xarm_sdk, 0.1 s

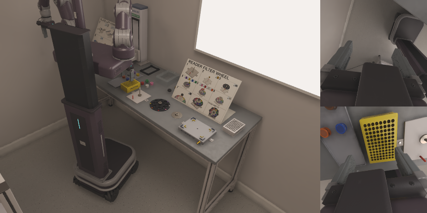R 279 -62 93, 0 0 -100, -33 -95 0, 94. L 174 529 306, 0 0 -100, 0 -100 0, 94. Base. Camera -1068 -959 1014, 73 33 -59, 44 -89 4
right.set_servo_cartesian([278.8, -61.6, 93.4, -179.7, -0.2, -19.1])
right.set_gripper_position(850)
left.set_servo_cartesian([173.6, 529.1, 306.3, 179.9, 0.1, 0.0])
left.set_gripper_position(850)
base.move(0.0, 0.0, 0.0)

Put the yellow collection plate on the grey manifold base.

right.set_servo_cartesian([275.4, -67.2, 88.9, -179.8, -0.1, -19.6])
left.set_servo_cartesian([173.5, 529.4, 306.2, 179.9, 0.0, 0.0])
base.move(0.1, 0.2, 0.0)
